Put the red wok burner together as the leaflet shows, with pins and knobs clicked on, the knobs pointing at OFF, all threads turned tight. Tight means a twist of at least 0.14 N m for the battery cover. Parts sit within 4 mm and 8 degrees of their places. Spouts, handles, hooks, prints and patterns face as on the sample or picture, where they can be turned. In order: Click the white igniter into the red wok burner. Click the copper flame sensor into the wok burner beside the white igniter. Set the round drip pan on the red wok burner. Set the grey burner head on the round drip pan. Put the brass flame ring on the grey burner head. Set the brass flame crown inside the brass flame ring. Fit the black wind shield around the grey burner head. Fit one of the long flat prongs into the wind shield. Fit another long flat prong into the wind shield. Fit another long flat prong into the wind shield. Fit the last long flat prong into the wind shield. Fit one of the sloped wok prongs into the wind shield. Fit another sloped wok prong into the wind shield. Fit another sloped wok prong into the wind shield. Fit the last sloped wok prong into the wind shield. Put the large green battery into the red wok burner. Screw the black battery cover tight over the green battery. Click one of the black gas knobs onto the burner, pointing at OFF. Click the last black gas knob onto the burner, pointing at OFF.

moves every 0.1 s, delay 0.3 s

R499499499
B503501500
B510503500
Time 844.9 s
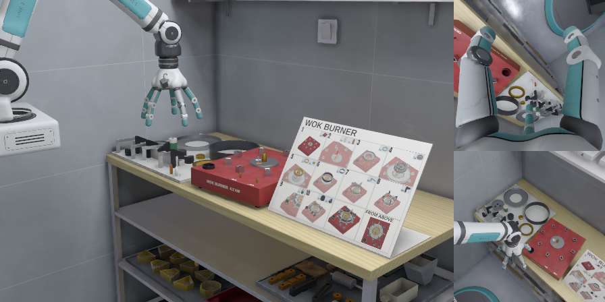C516 R456591658500600500446500584158t500410647i585472647m553573647r447573647l415472647e380471622

B520506500
B529508500
B537511500
B543512499
B548514499
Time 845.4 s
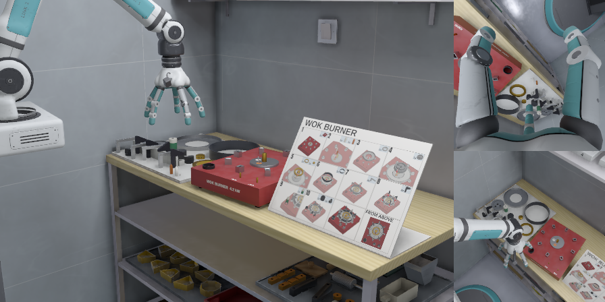C516 R459591662500600500446500584158t500410647i585472647m553573647r447573647l415472647e383471626

B550514500
B549514500
B546513500
B542512499
B537511499
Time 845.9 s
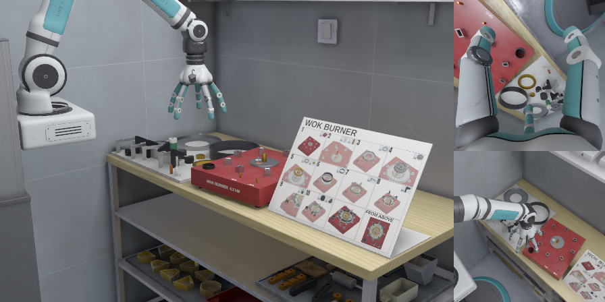C516 R479592684500600500446500584158t500410647i585472647m553573647r447573647l415472647e403471648

B529509500
B520506500
B510502500
hold
hold
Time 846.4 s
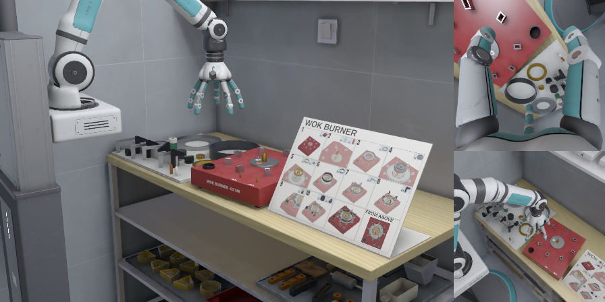C516 R491592698500600500446500584158t500410647i585472647m553573647r447573647l415472647e413471661

hold
hold
hold
hold
hold
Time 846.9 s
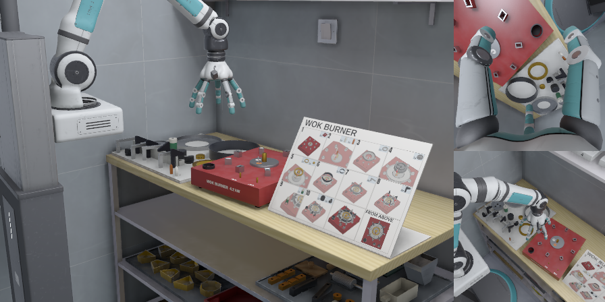C516 R491591698500600500446500584158t500410647i585472647m553573647r447573647l415472647e415471662

hold
R500502499
R500509499e501509501
R500517499e501518500
R499523499e501522500
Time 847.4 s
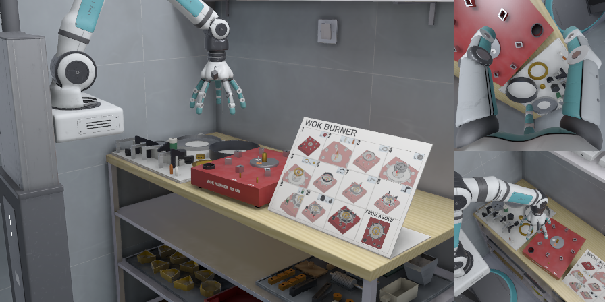C516 R492592698500600500446500584158t500410647i585472647m553573647r447573647l415472647e416471663

R499523499e501522501
R499522499e501521500
R499518499e499520500
R499510499e497517498
hold
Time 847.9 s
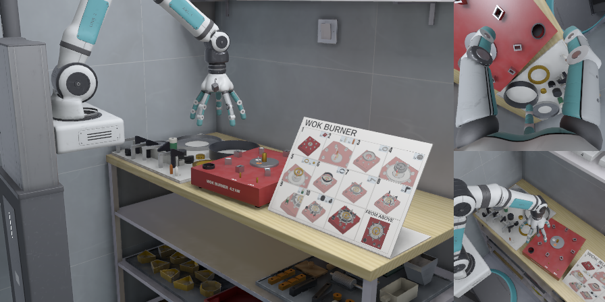C516 R492602698500600500446500584158t500410647i585472647m553573647r447573647l415472647e416480663

R500499499
hold
hold
hold
Ri502500499l498500499
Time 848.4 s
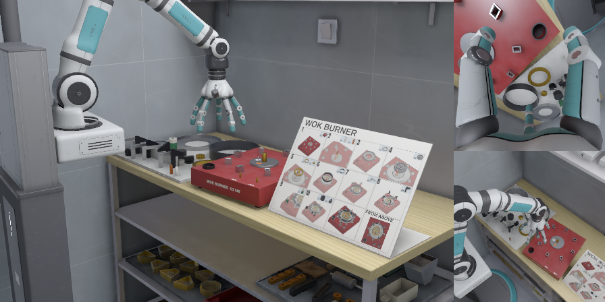C516 R492606698500600500446500584158t500410647i585472647m553573647r447573647l415472647e416486663

Ri509497496l491497496
Ri513496493l487496493
Ri517494490l483494490
Ri513496492l487496492
Ri512496491l488496491
Ri510497492l490497492
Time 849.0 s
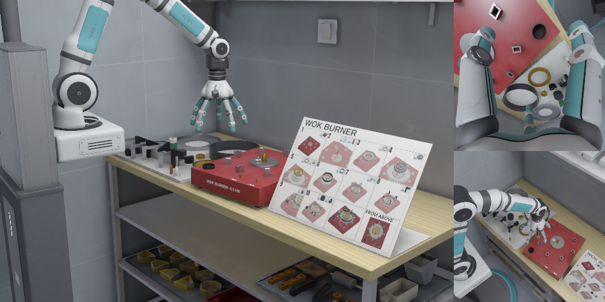C516 R492607698500600500446500584158t500410647i595469642m553573647r447573647l405469642e416486663

Ri508497493l492497493
hold
R495497499500503500500t500503500m498497500r502497500
R488494501500507500500t500507500m496494500r504494500
R479492504500514500500t500510500m494492500r506492500
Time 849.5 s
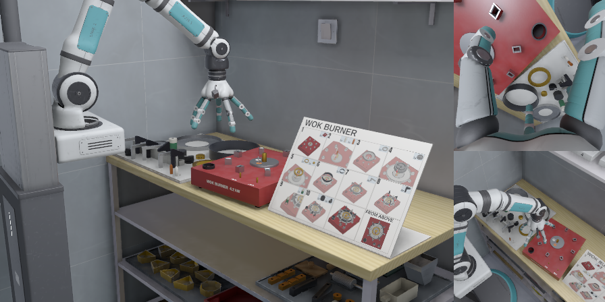C516 R492607698500600500446500584158t500410647i612464630m553573647r447573647l388464630e416486663

R470494506500523500500t500511500m494492500r506492500
R465497507500528500500t500509500m494492500r506492500
R463499508500530500500t500507500m494491500r506491500
R464501508501530500500t500505500m494491500r506491500
R465505507501530500500t500505500m494491500r506491500
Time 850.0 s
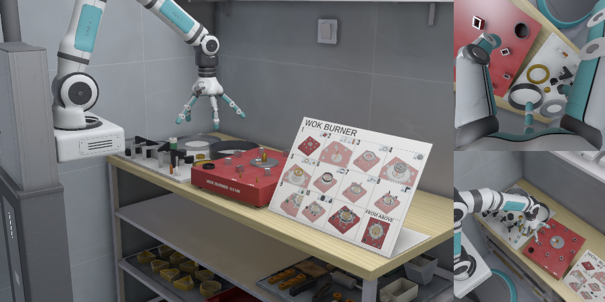C516 R479604701500600499475501597137t500424647i612463629m545562647r455562647l388463629e406483660

R467512506500531501500t500506500m493491500r507491500
R471520506500531501500t500507500m493491500r507491500
R477527505500530501500t500508500m493491500r507491500
R483531503501530500500t500508500m493491500r507491500
R488533501501530500500t500508500m493491500r507491500
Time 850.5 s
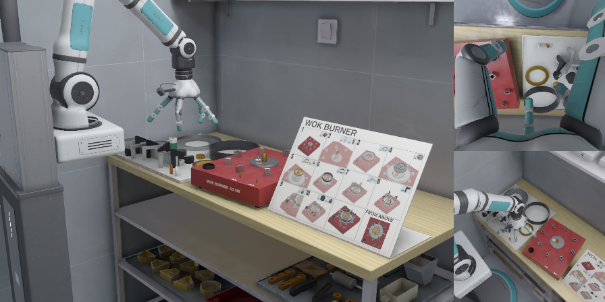C516 R461609706500600499532500595110t500433647i612463629m536549647r464549647l388463629e399482658

R492535500501530500500t500508500m493490500r507490500
R496532500500525500500t500508500m493490500r507490500
R498525500500517500500t500509500m493490500r507490500
R499516499501509500500t500510500m493490500r507490500
Rt500511500m493490500r507490500
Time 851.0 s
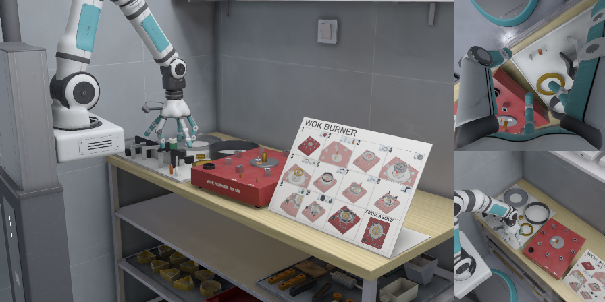C516 R455627707500600500576500565079t500445647i612463629m526536647r474536647l388463629e407484667

R500500498t500512499m493490499r507490499
Rt500512499m493490499r507490499
Rt500512500m496495500r504495500
Rt500511500m497496500r503496500
Rt500511500m497496500r503496500
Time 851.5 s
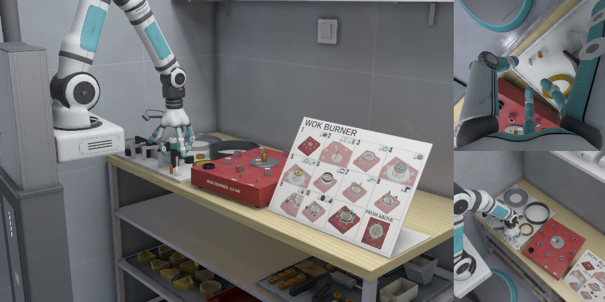C516 R455632707500600500581500559045t500461646i612463629m516522647r484522647l388463629e410486669

R500499498t500511500
Rt500502499m498497499r502497499
Rt500505497i497501503m496494497r504494497l503501503
Rt500502500i501500500m500499500r500499500l499500500
Rm501501501r500501501
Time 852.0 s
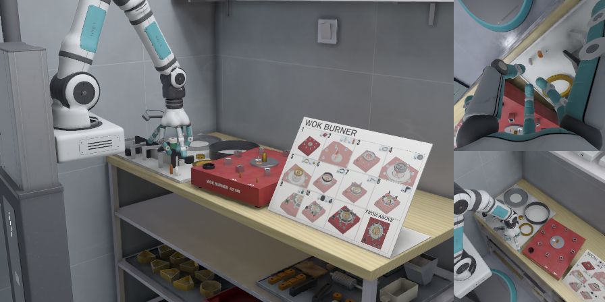C516 R455631707500600500581500559026t500477647i612463629m512516647r488516647l388463629e410486669

Rt500501502
Rt500501500m499500500r501500500
R499505500t500502500m500501500r499501500
R499512501
R500519501
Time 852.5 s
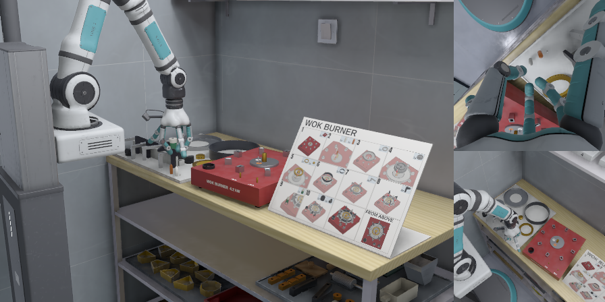C516 R455631707500600500581500559023t500479647i612464630m511515647r489515647l388464630e410486669

R500523500
R500524499
R500523499500500500500
R500519499
R500513499
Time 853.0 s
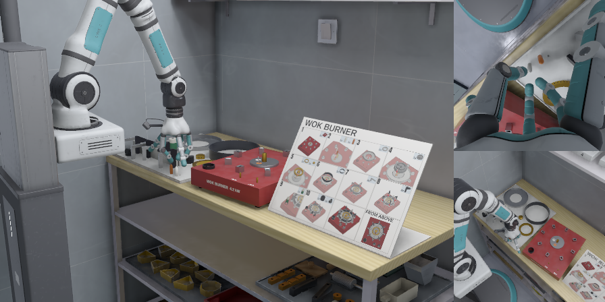C516 R455642708500600500581500559023t500481646i611464630m511516647r488516647l389464630e418490676

R500506498
hold
hold
hold
Rt500501500m499499500r501499500
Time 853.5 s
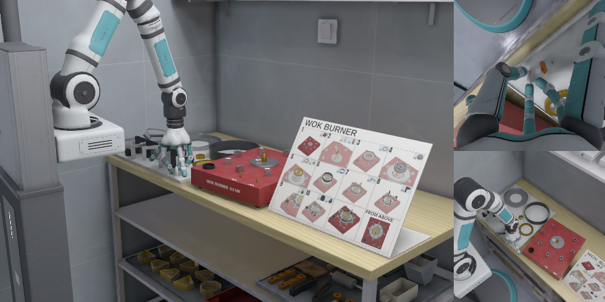C516 R455648707500600500581500559023t500481646i611464630m511516647r488516647l389464630e423493679

Rt500505500m497496500r503496500
hold
Rt500505500m497496500r503496500
Rt500505500m497495500r503496500
Rt500505500m497496500r503496500
Rt500505500m497495500r503495500
Rt500500499m500499499r504495499
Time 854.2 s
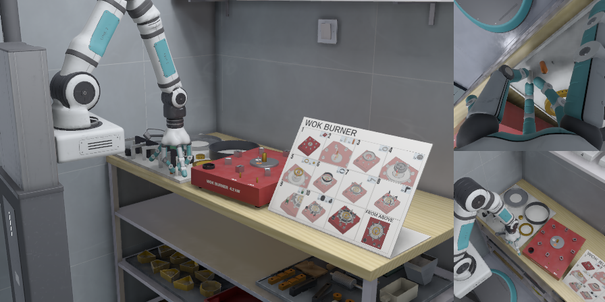C516 R455648707500600500581500559013t500486647i611464630m509512647r491512647l389464630e422493679

Rt500504497i501500499m497496497r502497497l499500499
R499500499t500509495i499500501m495493495r504494495l501500501
Rt500512493i495502504m493492494r505493494l505502504
Rt500509495i493502506m495493496r505495496l507502506
Ri493502506r505494496l507502506
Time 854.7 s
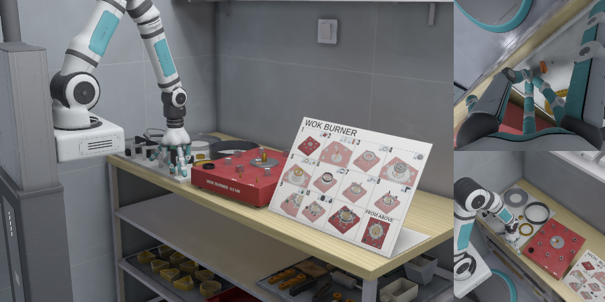C516 R455648707500600500581500559008t500488647i611464631m507509647r493509647l389464631e422493679

Ri494502505m495493495l506502505
Rt500509495i495502504m495492495l505502504
hold
Rr505493495
R500498499i499500501m494492495l501500501
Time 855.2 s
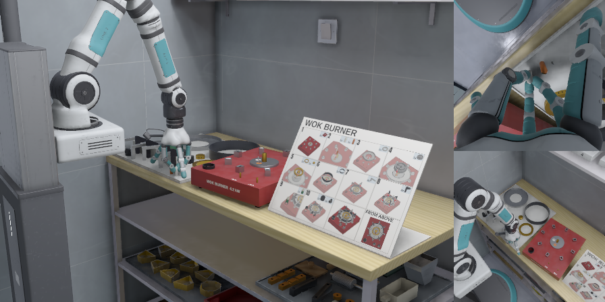C516 R455648708500600500581500559007t500489646i603466638m507510647r493509647l397466638e422493679

R500490499t500510495r506493495
R500480499t500510494
R500467498
R502456498t500511494m494491494
R511448497500499500500t500511493i499500500r506492494l501500500
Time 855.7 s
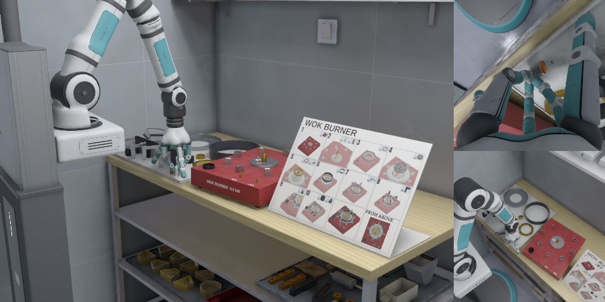C516 R455646708500600500581500559006t500489647i600468640m507509647r493509646l400468640e419491677

R523447496m493490493
R542459493500498500500i498501501l501501501
R557474491499497500500i496502503l504502502
R565489489499497500500i495502503
R567496489500497500500l502500501
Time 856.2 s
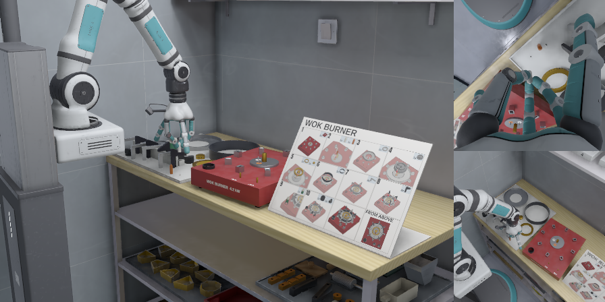C516 R462621707500600500580499560006t500490646i599468640m507509647r493509646l401468640e407484664

R567499489500497500500i499500500l503501502
R566500489500497499500i499500500l504501502
R565502489500497499500i498501501l503501501
R563504489500497499500
R554509491i497501502r507493495l502501501
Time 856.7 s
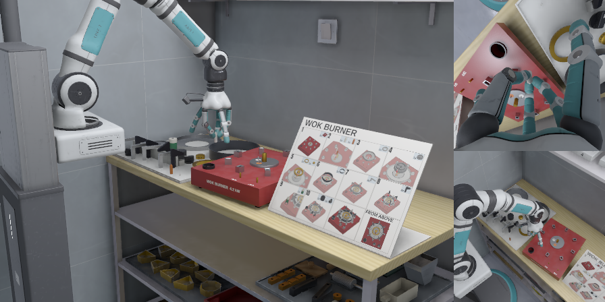C516 R497616701499600500576501565006t500490646i594470643m507509647r493509646l405469643e427492667

R541514493500499499500
R523518496500499499500
R507517498
R500510500i501500499l501500500
R499503500
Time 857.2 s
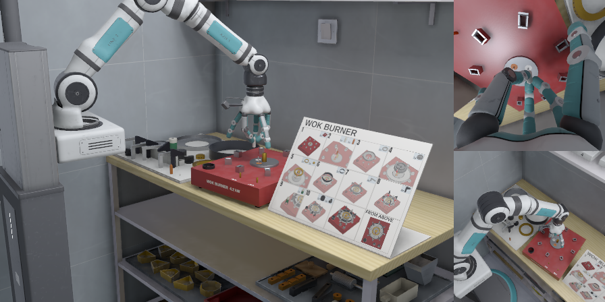C516 R526622697499600500574501567006t500490646i591471645m507509647r493509646l409471645e445505669

R499500500500500499500
Ri499500500r506492494
hold
R499501499
R499503499
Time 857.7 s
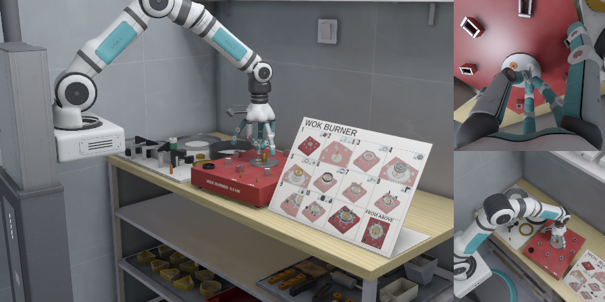C516 R526626697500600500574500568006t500490646i591471644m507509647r493509646l411471645e446506670

R499505499501500500500
R499505499
R499505499
R499505500
R499505500
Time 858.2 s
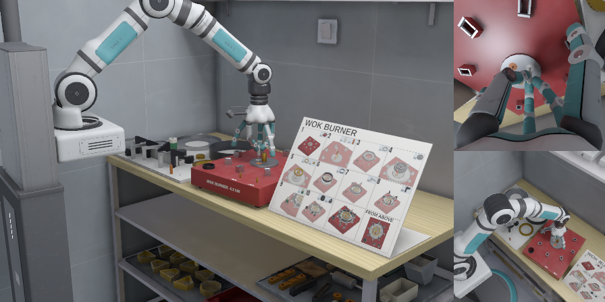C516 R526627697500600501574499568006t500490646i590471645m507509647r493509646l411471645e447506670

R499506499
R499506499
R499506499
R499507499
R499508499
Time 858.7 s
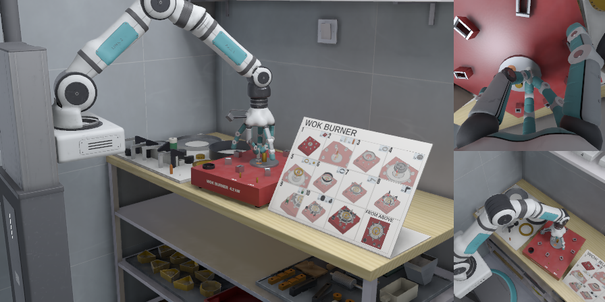C516 R526630697500600501574499568006t500490646i590471645m507509647r493509646l411471645e448507670

R499508499
hold
Rt500511494i499500500m494491494r506494496
hold
hold
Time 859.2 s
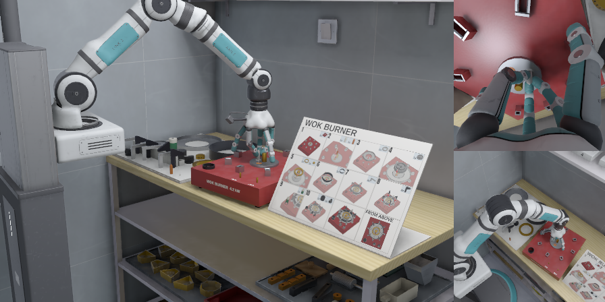C516 R526631697501600501574499568006t500489646i589471645m506509646r493509646l411471645e448508670

R499502499
R499500499
R499499499
R499498499
hold
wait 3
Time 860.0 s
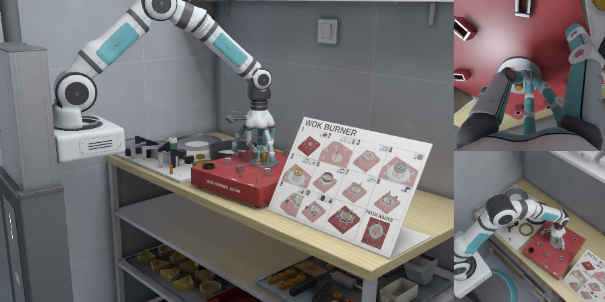C516 R526631697500600501574499568006t500489646i589471645m507509646r493509646l411471645e448508670

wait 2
Rt500506497m497495497r503496498
Rt500500499m500499500r500499500
Rt500499500m500501500r500501500
Rm500501500r500501500
Rt500500499m500501499r500501499
Rt500499499i502499499m501501499r499501499l498499499
Rt500495499i503499499m503504499r497504499l497499499
Rt500493500i513496493m504506500r496506500l488496493
Rt500494501i516495491m503504501r497505501l487496492
Rt500497501i515495490l485495490
Ri512496491l488496492
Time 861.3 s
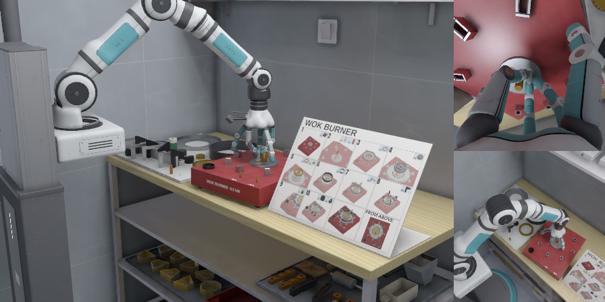C516 R526631697500600501574499568014t500485645i591470644m509512646r491512646l408470644e448508670

Ri508497493l491497493
Ri506498495l494498495
hold
R499494500l496499497
R499486500
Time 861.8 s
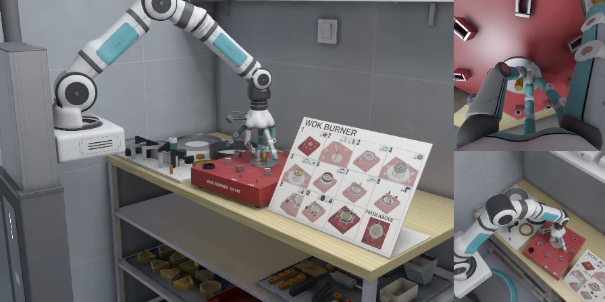C516 R526631697500600501574499568023t500480647i610464631m511516647r489516647l390464632e448508670

R494478500l499500499
R485473502500501500500
R471475506500502500500
R454483509500503500500
R442492512500503500500
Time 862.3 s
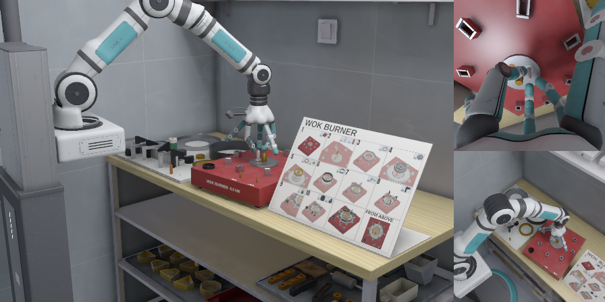C516 R524625697500600501574499568023t500480647i613463629m511516647r489516647l387464629e443503669

R438496513500503500500
R438499513500504501500
R438499513500504501500
R438500512500504501500
R438500512500504501500
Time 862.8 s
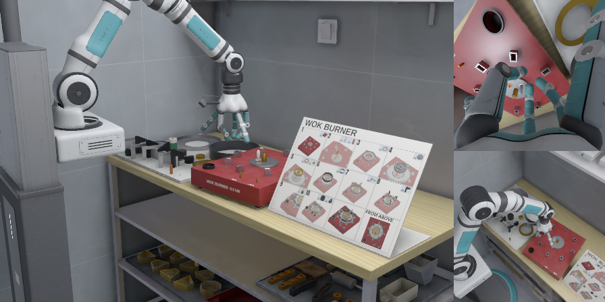C516 R497618703501600500577499563023t500480647i613463629m511516647r489516647l387464629e424490668

R439503512500504501500
R441509512500503501500
R450516510500503501500
R463523507500503501500
R477525504
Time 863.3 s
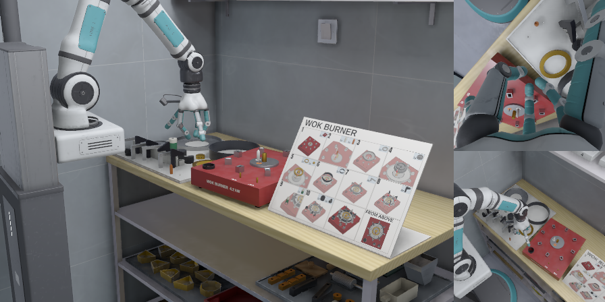C516 R464620711501600500582499557023t500480647i613463629m511516647r489516647l387464629e407484666

R490522501
R497514500
R500506499501501500500
hold
hold
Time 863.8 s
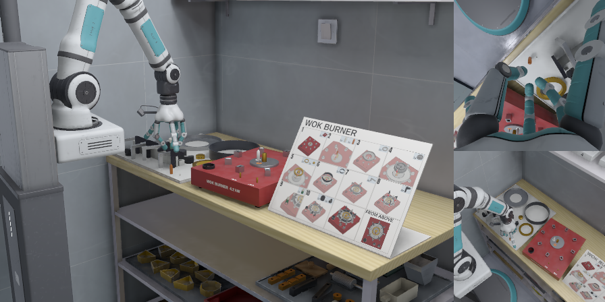C516 R450631714500600499584500555023t500480647i613463629m511516647r489516647l387464629e409486672

hold
hold
hold
R501499499
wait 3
R500505498
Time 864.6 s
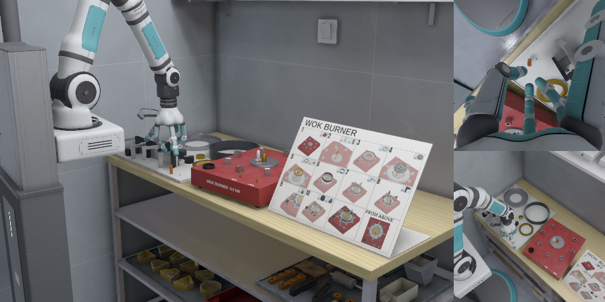C516 R450632714500600500584500554023t500480647i613463629m511516647r489516647l387464629e409486672

R500512498
R500519499
R500523499
R500524499
R500522499
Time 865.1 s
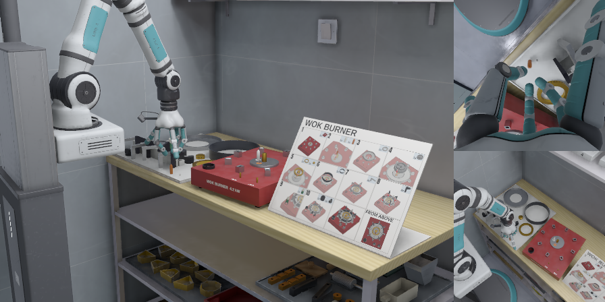C516 R450637714500600500584500554023t500480647i613463629m511516647r489516647l387464629e412488675

R500518498
R499513498
R499506498
hold
R500499499
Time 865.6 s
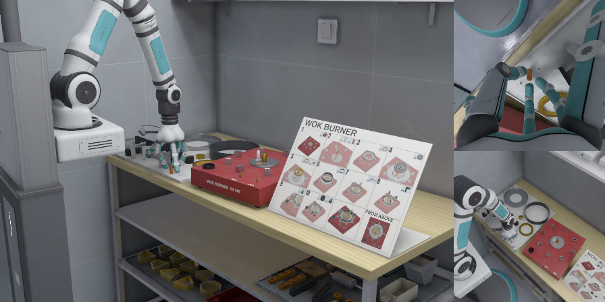C516 R450648714500600500584500554023t500480647i613463629m511516647r489516647l387464629e420493683

hold
Rt500502500m499498500r501498500
Rt500505500m497495500r503496500
Rr503495500
Rt500505500m496495499r503495499
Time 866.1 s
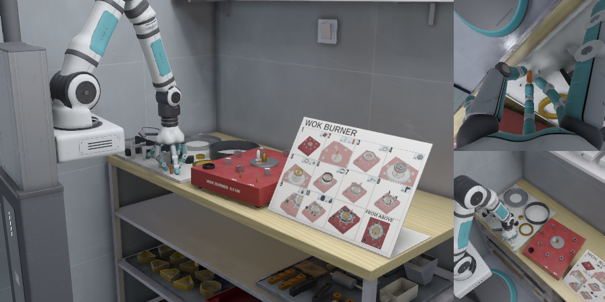C516 R450649714500600500584500554022t500481647i613463629m511516647r489516647l387464629e420494683

Rt500505500m496495499r504495499
Rt500505500m496495500r504496500
Rt500505500r503496500
Rt500503498m498498498r501498498
Rt500507495i498501502m496494495r504495495l504501503
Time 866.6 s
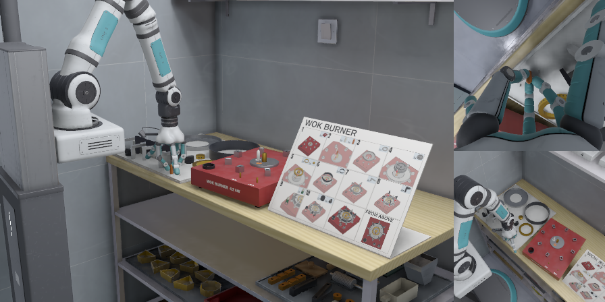C516 R450649714500600500584500554009t500487647i613463629m507510647r492510647l387464629e420494683

Rt500511492i495502505m494491492r506492493l506502505
Rt500512493i493503506m493491493r507492494l506502505
Ri493502506l506502505
Ri494502505l506502505
Ri494502505m494491494l506502505
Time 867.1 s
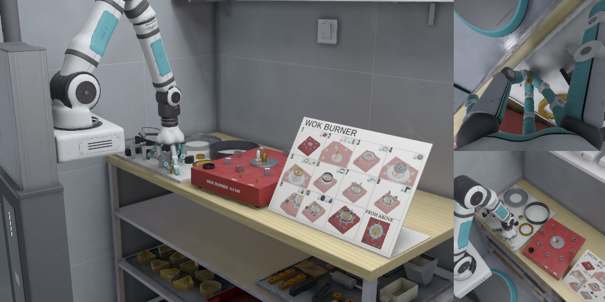C516 R450649714500600500584500554006t500489646i609465633m506509646r493509646l392465633e420494683

Rl506502504
R500497498l506502504
R500490498l507502504
R499480499i499500501l507502504
R499468499
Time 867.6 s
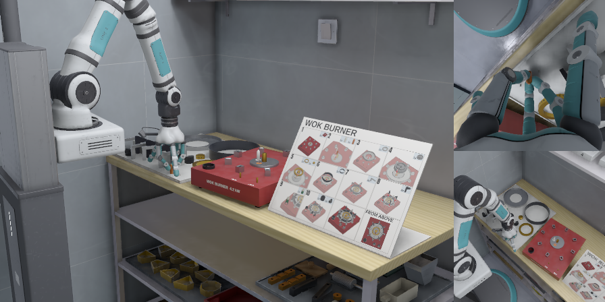C516 R450648714500600500584500554006t500489646i601467639m506509646r493509646l401468640e420493683

R501457499500501500500l505502503
R508448496500508500500
R518445493500516500500
R535456487500523501500
R550470482500527501500
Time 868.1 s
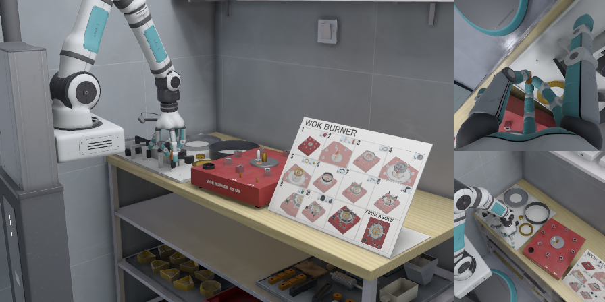C516 R451630713501600500587500550006t500489646i598468641m506509646r493509646l408470644e408485670

R560485479500528501500
R562494479500528500500
R563499478499529500500
R563500477499529499500
R562500477500528499500
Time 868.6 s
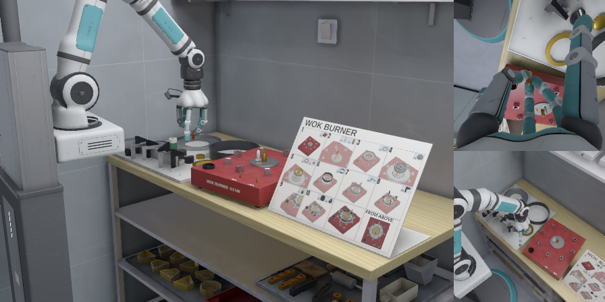C516 R477615705499600501600501504006t500489646i598468641m506509646r493509646l409471645e412485664

R562500478500528499500
R561502478499528500500
R558506479499527500500
R547513483500521499500
R533519488500514499500
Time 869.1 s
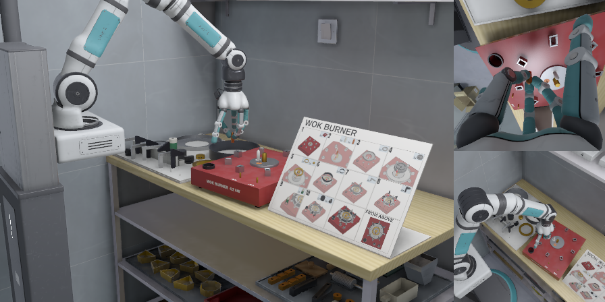C516 R511616693499600500588501452006t500489646i598468641m506509646r493509646l409471645e433495665

R517521494500507499500
R505518498
R499510500
hold
hold
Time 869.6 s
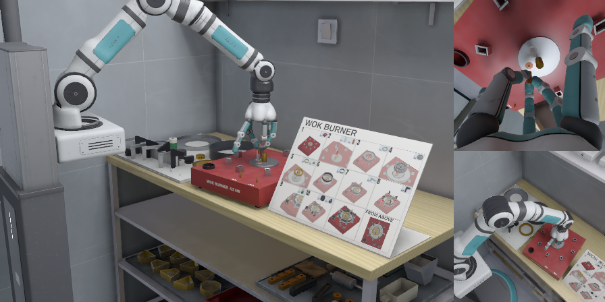C516 R527625687498600500574501433006t500489646i598468641m506509646r493509646l409471645e446504665

hold
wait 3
R498499500
hold
hold
hold
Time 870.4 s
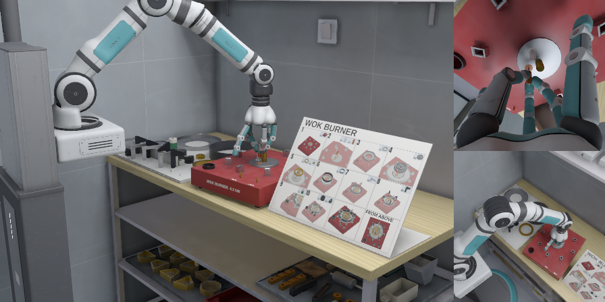C516 R526626688499600500575501434006t500489646i598468641m506509646r493509646l409471645e446505665

R500501499
R499503499
R499505498500500499500
R499505499
R499504499
R499504500r505492495l501500500
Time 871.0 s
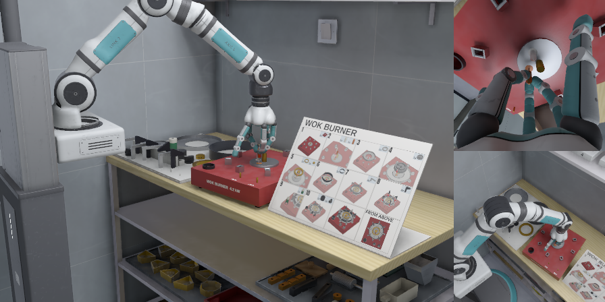C516 R526627688499600500575501434006t500489646i598468641m506509646r493509646l409471645e446505666

R500504499
R500504499
R499505499
R499506500
R499506500
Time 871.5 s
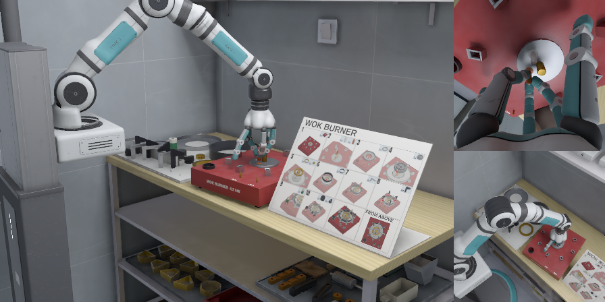C516 R526629688500600500575500434006t500489646i598468641m506509646r493509646l410471645e447506666

R499508499
R499509499
hold
hold
R499502499
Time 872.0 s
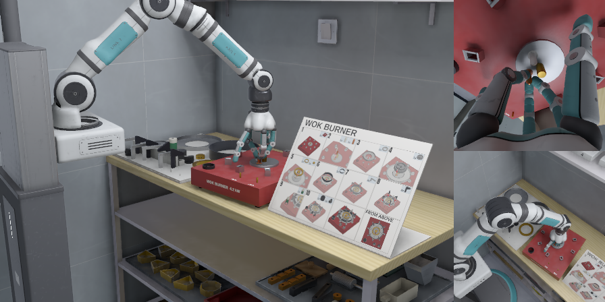C516 R526632688500600500575500434005t500489646i598468641m506508646r493509646l410471645e449507666

R499500499
R499499500
R499499500
hold
hold
R499499499t500505497i501500500m497495497r503496497
